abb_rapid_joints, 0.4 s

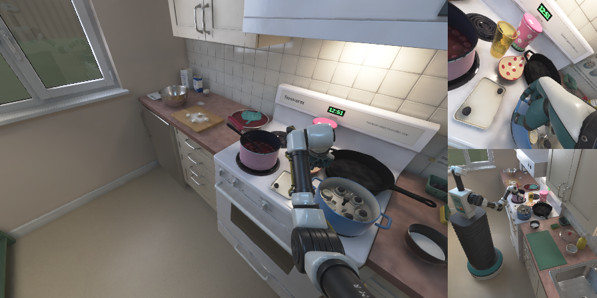R joints 44 4 77 -19 -97 36, 590 -328 1064, -9 5 -99, 69 -71 -10, 19, tips 15 23 124, 15 71 125, 6 43 74, -10 41 66, -21 39 59. Torso joints 449. Base. Head 2 38. Camera 79 -1 1564, 79 3 -62, 3 -100 0
MoveAbsJ [43.8,4.4,76.5,-19.0,-97.3,36.5], vmax, fine, tool0;
g_MoveTo 18.9;
Set_thumb [15.3,23.1,124.1];
Set_index [15.5,70.8,125.4];
Set_middle [6.4,43.2,73.8];
Set_ring [-9.9,40.5,66.0];
Set_little [-21.2,39.5,59.3];
Set_torso [449.0];
Set_base [0.0,0.0,0.0];
Set_head [2.0,38.0];

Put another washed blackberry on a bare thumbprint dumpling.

MoveAbsJ [46.2,-1.2,75.6,-10.9,-95.5,17.5], vmax, fine, tool0;
Set_thumb [15.5,23.0,124.0];
Set_index [15.4,70.9,125.4];
Set_middle [6.3,43.2,73.9];
Set_ring [-10.0,40.6,66.2];
Set_little [-21.0,39.4,59.2];
Set_base [0.1,0.0,0.0];
